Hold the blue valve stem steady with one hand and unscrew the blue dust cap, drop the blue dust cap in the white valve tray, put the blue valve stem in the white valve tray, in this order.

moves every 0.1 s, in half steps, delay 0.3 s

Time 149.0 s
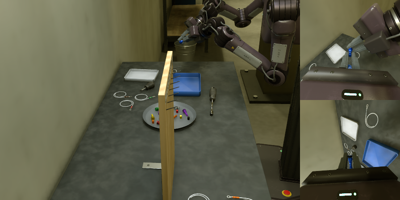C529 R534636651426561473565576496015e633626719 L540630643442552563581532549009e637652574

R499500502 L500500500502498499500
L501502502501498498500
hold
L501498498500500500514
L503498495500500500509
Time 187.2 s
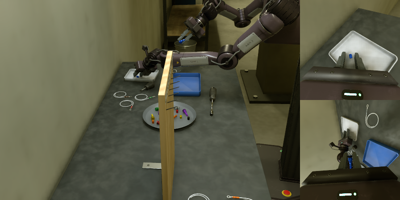C529 R534635651426561473564576496015e633626719 L475678648452568555586525544028e584633583

R455516503530486504500 L487422448
R452516501532484503500 L484428436
R451518502532482503500 L481436426
R451518502532482503500 L479444421
R453520503534484501500 L478454425
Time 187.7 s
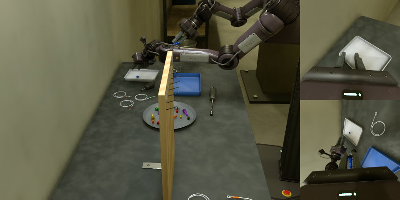C529 R524639652427565479562576520015e624623716 L472662639452568555586525544028e583632583

R453520503534484501500 L481464435
R453522503532482501500 L489478455
R453522503532482501500 L499490482
R455524504531482499500 L503496497
R457526504530480497500
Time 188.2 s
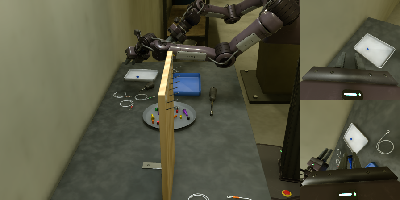C529 R510645652429569488555565552015e613616712 L466649620452568555586525545028e578628581

R457528504530480497500
R459530503530480497500
R461532503530480497500
R464534504530480497500
R466536504530480496500
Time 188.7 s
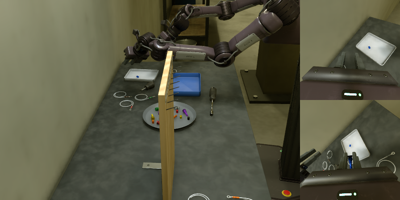C529 R496653653432573496543544578015e603609704 L466649619452568555586525544028e578628581

R470540503530480496500
R474542503529480494500
R478544502529480494500
R482542503526484495500
R488540503516488498500
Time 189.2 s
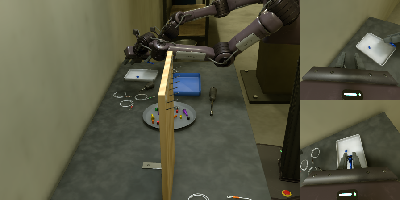C529 R486665654435576505528517595015e595603692 L466649619452568555586525544028e578628581

R492534502508494498500
R497530503504498499500
R500522500
R502516501
R502508501
